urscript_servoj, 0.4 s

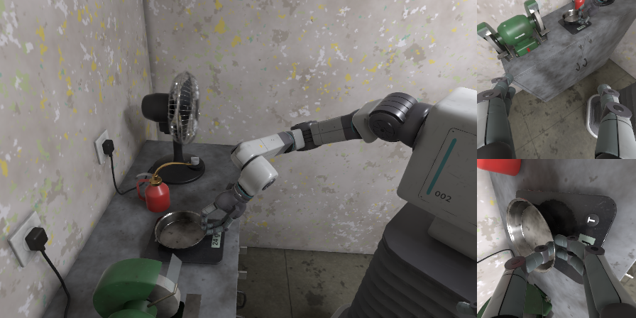R joints -18 53 24 120 -149 78 46, 461 -519 955, 50 -36 -79, -64 47 -61, 0, tips 0 -9 145, 12 5 146, -12 6 146. L joints 46 42 -26 119 -97 80 -119, 454 63 1187, 28 -70 -66, -96 -20 -19, 126, tips 0 75 145, 12 -74 147, -12 -74 147. Torso joints 321. Camera 847 -21 1610, -59 -59 -55, -73 68 5
servoj([-0.3213, 0.9181, 0.4173, 2.0924, -2.5936, 1.3579, 0.8065]) # right
rq_move(255) # right
set_thumb([0.000, -0.009, 0.145]) # right
set_index([0.012, 0.005, 0.146]) # right
set_middle([-0.012, 0.006, 0.146]) # right
servoj([0.7943, 0.7346, -0.4534, 2.0823, -1.7016, 1.3988, -2.0843]) # left
rq_move(0) # left
set_thumb([0.000, 0.075, 0.145]) # left
set_index([0.012, -0.074, 0.147]) # left
set_middle([-0.012, -0.074, 0.147]) # left
set_torso([0.321])

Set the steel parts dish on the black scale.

servoj([-0.3235, 0.9178, 0.4205, 2.0958, -2.5962, 1.3573, 0.8077]) # right
rq_move(249) # right
set_thumb([0.000, -0.012, 0.144]) # right
set_index([0.012, 0.007, 0.145]) # right
set_middle([-0.012, 0.009, 0.145]) # right
